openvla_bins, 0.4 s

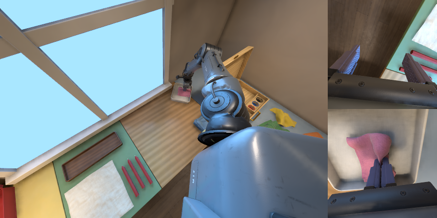R 203 -190 1063, 0 50 87, 19 -85 49, 6. L -86 576 475, 0 50 87, -76 -56 32, 94. Base. Head -77 60. Camera 873, 0 -50 -87

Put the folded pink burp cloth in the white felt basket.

128 130 132 128 128 128 12 128 128 128 128 128 128 255 128 128 128 128 128
